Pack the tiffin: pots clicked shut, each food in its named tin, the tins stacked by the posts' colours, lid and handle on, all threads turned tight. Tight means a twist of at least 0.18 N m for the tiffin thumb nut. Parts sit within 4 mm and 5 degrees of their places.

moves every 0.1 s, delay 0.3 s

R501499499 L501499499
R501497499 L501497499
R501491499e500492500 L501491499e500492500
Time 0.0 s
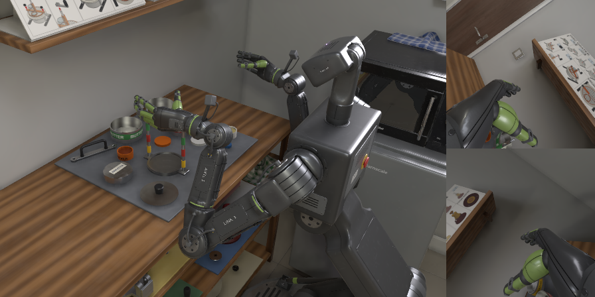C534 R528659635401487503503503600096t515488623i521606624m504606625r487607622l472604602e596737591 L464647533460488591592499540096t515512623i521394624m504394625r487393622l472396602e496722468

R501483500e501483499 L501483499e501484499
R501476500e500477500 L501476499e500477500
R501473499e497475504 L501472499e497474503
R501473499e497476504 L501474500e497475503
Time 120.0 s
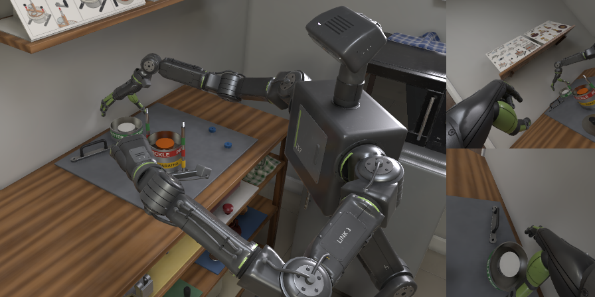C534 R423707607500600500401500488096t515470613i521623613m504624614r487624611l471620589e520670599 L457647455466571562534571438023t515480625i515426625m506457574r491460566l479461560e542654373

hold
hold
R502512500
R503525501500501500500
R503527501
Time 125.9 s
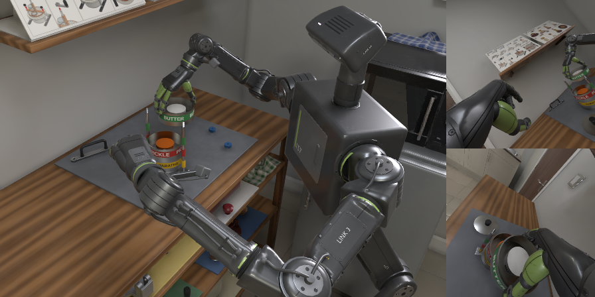C534 R473679575500600497420498440096t515482619i521612622m504611624r487608621l472602603e549674611 L457647455466571562534571438023t515480625i515426625m506457574r491460566l479461560e541654373

R492508485
R488513478501499501500
R486516475e493489503
R488515478
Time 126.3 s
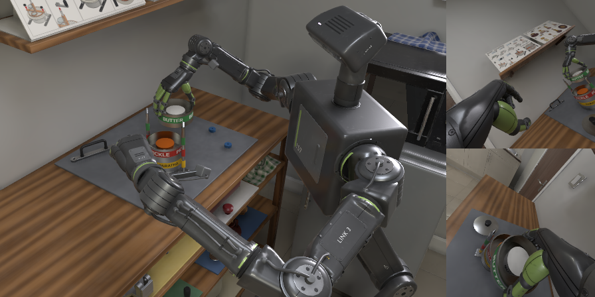C534 R471681573501600497420499440096t515482619i521612622m504611624r487608621l472602603e549674611 L457647455466571562534571438023t515480625i515426625m506457574r491460566l479461560e542654373

R491511483
R495505490
hold
hold
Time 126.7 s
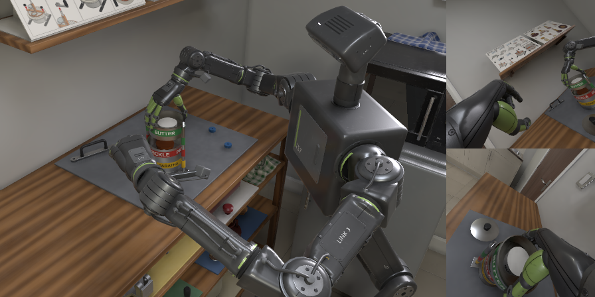C534 R466688564500600498420499440096t515482619i521612622m504611624r487608621l472602603e546669612 L457647455466571562534571438023t515480625i515426625m506457574r491460566l479461560e542654373

hold
hold
hold
R502502499
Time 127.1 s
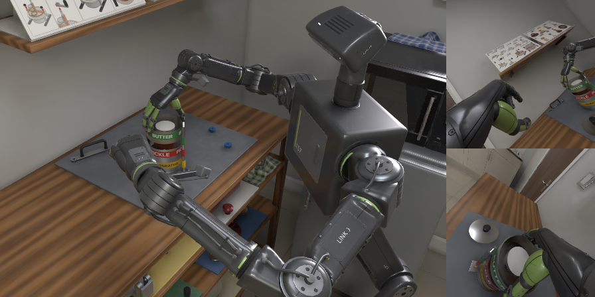C534 R465689563500600498420498440096t515482619i521612622m504611624r487608621l472602603e545669612 L457647455466571562534571438023t515480625i515426625m506457574r491460566l479461560e542654373

R502506499
R502507499
R502505499
R502504499
R501503499
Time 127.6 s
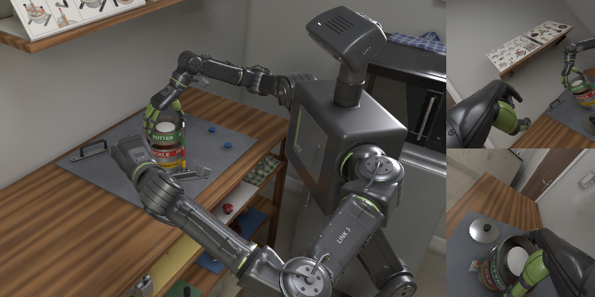C534 R465692563500600497420498440096t515482619i521612622m504611624r487608621l472602603e546671612 L457647455466571562534571438023t515480625i515426625m506457574r491460566l479461560e542654373

R501502499
R501501499t501507502i499492503m501494501r501497501
Rt498502501i500497501m500498501r500499500
Rt500499499i500501499m500501499r500501499l500501499
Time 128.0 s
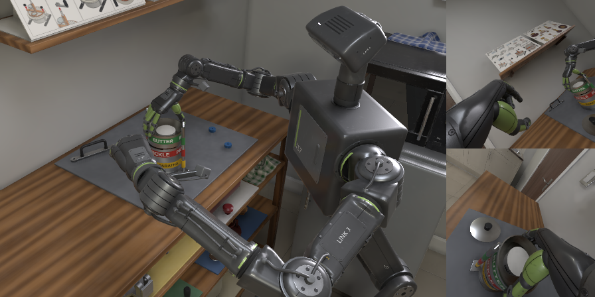C534 R465694563500600498420498440096t515482619i521612622m504611624r487608621l472602603e547672611 L457647455466571562534571438023t515480625i515426625m506457574r491460566l479461560e542654373

Rt499497498i500503498m500503498r500503498l500503498
Rt504495497i500505497m500505496r500505497l500506496
Rt502489494i500511492m500512491r500511493l500513491
Rt501493496i500508494m500509494l499512491
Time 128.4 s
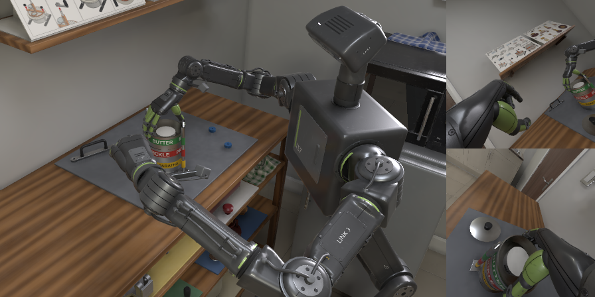C534 R465694563500600498420498440096t516480619i522613621m504612623r487609621l472602603e547672611 L457647455466571562534571438023t515480625i515426625m506457574r491460566l479461560e542654373

Rt497497497i500504496m500505496r500509494l499509493
Rl500504496
Rt498501500
hold
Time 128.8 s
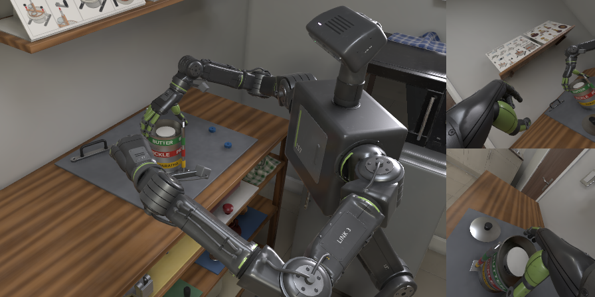C534 R465694563500600498420498440096t518471614i522622614m504622616r487619614l472615594e547672611 L457647455466571562534571438023t515480625i515426625m506457574r491460566l479461560e541654373

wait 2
R502499500
hold
R502499500
hold
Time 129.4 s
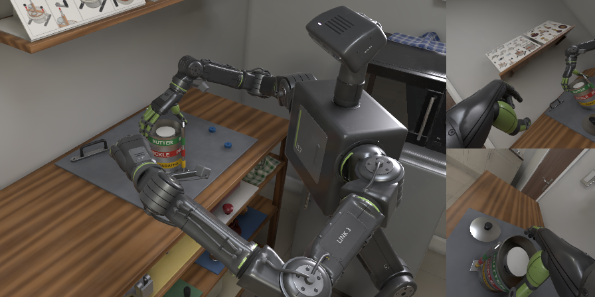C534 R465694563500600498420498440096t515472614i522622614m504622615r487623612l472616593e547672611 L457647455466571562534571438023t515480625i515426625m506457574r491460566l479461560e541654373

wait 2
R501492499
R502486499
R502479499
R501474499
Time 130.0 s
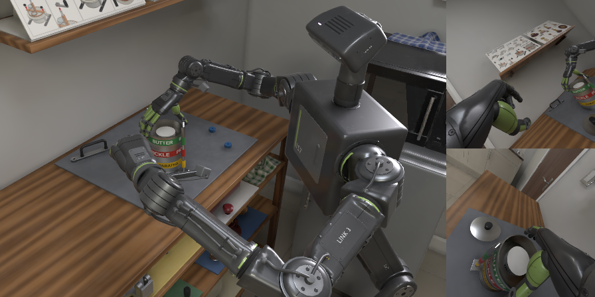C534 R466693563500600498420498440096t515472614i522622614m504622615r487623612l472616593e547672612 L457647455466571562534571438023t515480625i515426625m506457574r491460566l479461560e541654373

R501471499
R501472498t500504502i500494504m500494504r500494504l500494505
R497474489499499502500t500512507i500488508m500488508r500488508l500488509
R493476479498498504500t500512507m500488508r500488508
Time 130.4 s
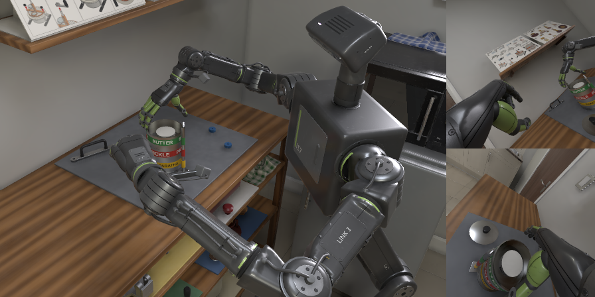C534 R466683563500600498420498440096t515472614i522622614m504622615r487623612l472616593e544666613 L457647455466571562534571438023t515480625i515426625m506457574r491460566l479461560e541654373

R491477475497498504500i500489506m500490506r500490506
R492480477497498504500t500505503i500495503e488482499
R493482479496498504500t500503502i500496502e481512491
R494484478496497504500t500499500m500498501
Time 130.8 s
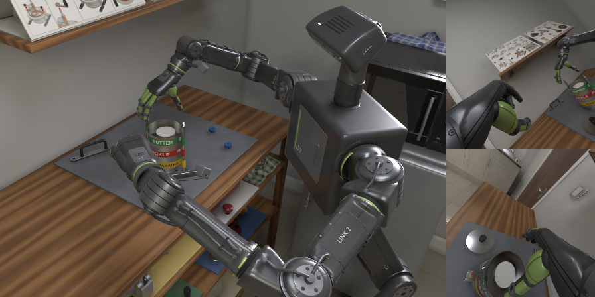C534 R462673556496600495422494438096t515483621i522610622m504610624r487610620l473602604e540652615 L457647455466571562534571438023t515480625i515426625m506457574r491460566l479461560e542654373

R493480474495496506500t500499500m500499500
R492474467494495508500t500504501i499500500
R492471462492494509500t500512503i499497501m500498500
R494470461490493510500t500502501i500499501m500501500
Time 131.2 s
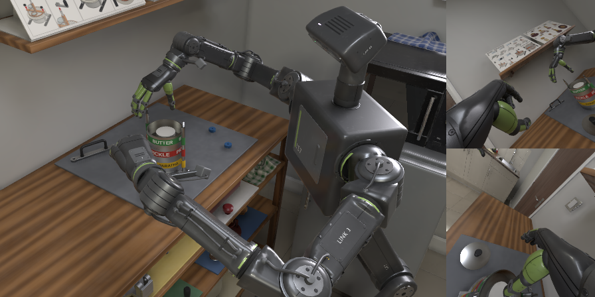C534 R458665546490599489425485436096t515485622i521606624m504606625r487607621l473601604e531658610 L457647455466571562534571438023t515480625i515426625m506457574r491460566l479461560e541654373

R496471463489493511500m500501500
R499473466489493511500i500501500m500501500
R503475468488493511500
R507476470488492511500
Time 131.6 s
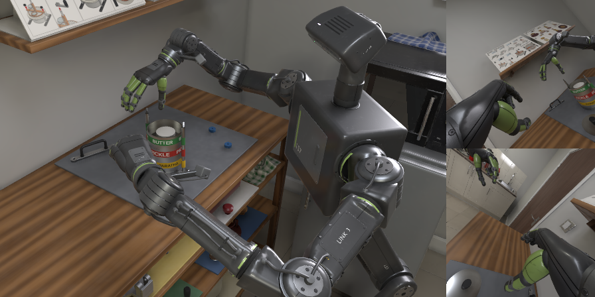C534 R454653529477594474435466432096t515489623i521605624m504606625r487607621l473601604e520663602 L457647455466571562534571438023t515480625i515426625m506457574r491460566l479461560e542654373

R513481474488492510500
R520487479487493509500
R523500487488493509500
R522515495489493508500
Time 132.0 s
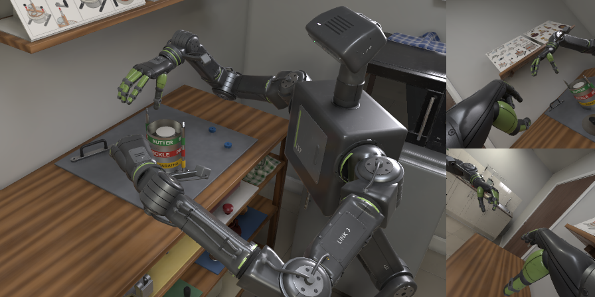C534 R457642514466582453452442434096t515488623i521605624m504606625r487607621l473601604e516668597 L457647455466571562534571438023t515480625i515426625m506457574r491460566l479461560e542654373

R515517500492495505500
R506508501
hold
R501500499
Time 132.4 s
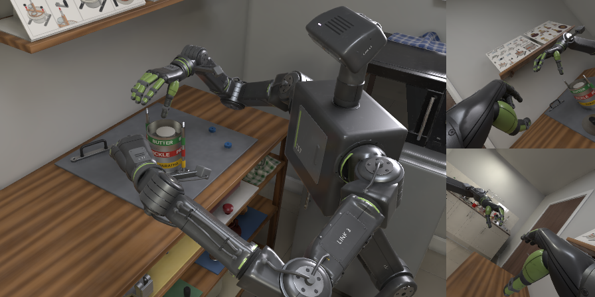C534 R465646511463571440463430439096t515487623i521605624m504606625r487607621l473601604e526679598 L458646455466571562534571438023t515480625i515426625m506457574r491460566l479461560e542654373

hold
hold
B500500498
B500501493
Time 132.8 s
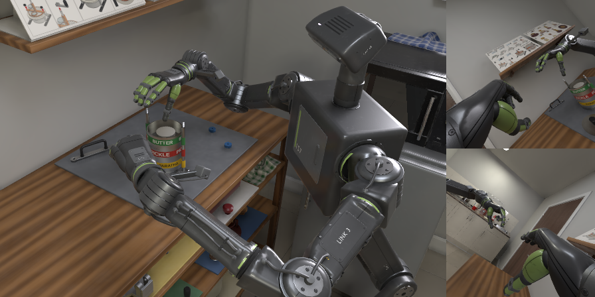C534 R465647511463571439463429440096t515487623i521605624m504606625r487607621l473601604e527680598 L457647455466571562534571438023t515480625i515426625m506457574r491460566l479461560e541654373

B500502485
B500502477
B501503471
B501504464
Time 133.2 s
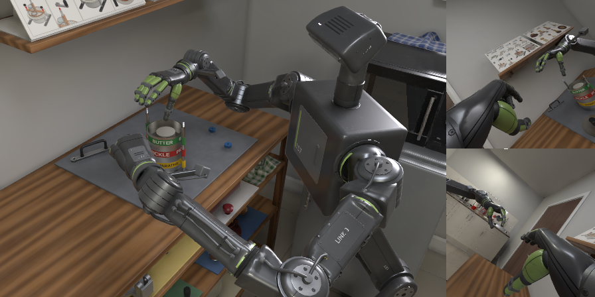C534 R466647515462571441461429441096t515487623i521605624m504606625r487607621l473601604e529680599 L457647459468571563532571437023t515480625i515426625m506457574r491460566l479461560e539654374

B501505457
B501505451
B501506445
B501506440
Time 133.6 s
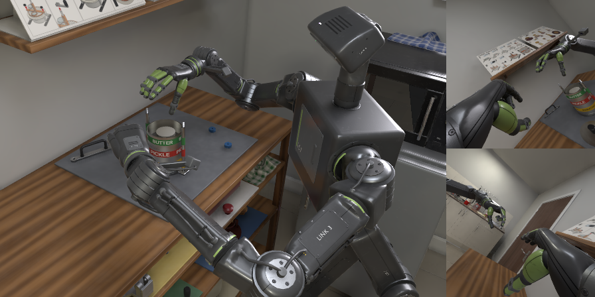C534 R469647527455571446455429446096t515487623i521605624m504606625r487607621l473601604e541680603 L454647473476571566525571434023t515480625i515426625m506457574r491460566l479461560e527654378

B501507435
B501507430
B502508426
B502508423
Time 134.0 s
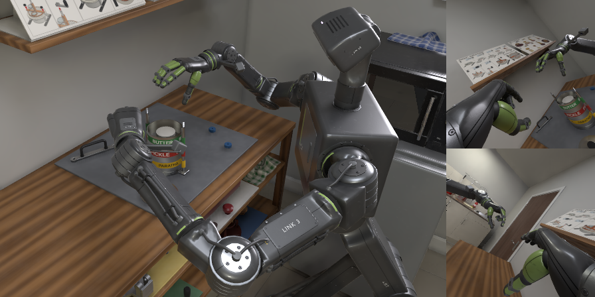C534 R477647543447571453447429454096t515487623i521605624m504606625r487607621l473601604e562680607 L453647492487571569514571431023t515480625i515426625m506457574r491460566l479461560e508654388

R500499499 B502508421
B502508419
B502509417
B501509416
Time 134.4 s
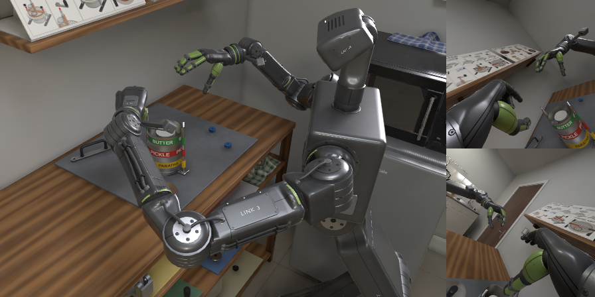C534 R492647564438571467437429467096t515487623i521605624m504606625r487607621l473601604e590680607 L457647520503571571497571429023t515480625i515426625m506457574r491460566l479461560e487654406

B501509416
B502508418
B502508418
B502508420
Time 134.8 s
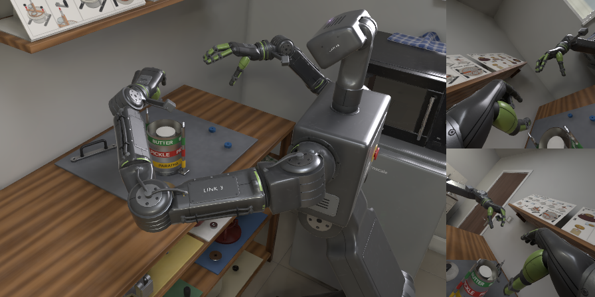C534 R517647584431571486431429486096t515487623i521605624m504606625r487607621l473601604e620680598 L471647551523571567477571433023t515480625i515426625m506457574r491460566l479461560e469654431

B502509423
B502508426
B501507430
B501507434
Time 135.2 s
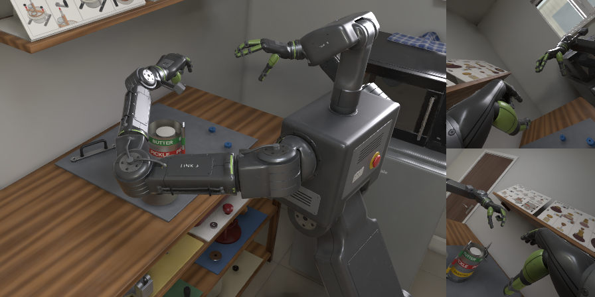C534 R539647594429571501429429501096t515487623i521605624m504606625r487607621l473601604e645680584 L487647572537571560464571439023t515480625i515426625m506457574r491460566l479461560e458654458

B501507439
B501506444
B501505450
B501505456
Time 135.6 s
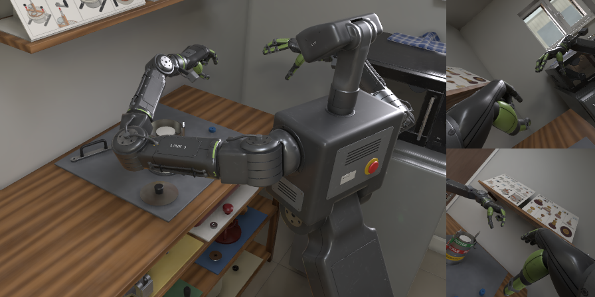C534 R561647598431571515431429516096t515487623i521605624m504606625r487607621l473601604e663680567 L505647587548571552452571448023t515480625i515426625m506457574r491460566l479461560e455654481

B501504462
B501503469
B500502477
B500502484
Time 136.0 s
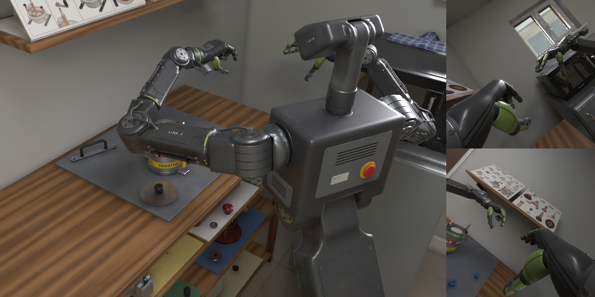C534 R576647599434571525434429525096t515487623i521605624m504606625r487607621l473601604e673680554 L520647596555571545445571455023t515480625i515426625m506457574r491460566l479461560e455654498

B500501491
hold
hold
hold
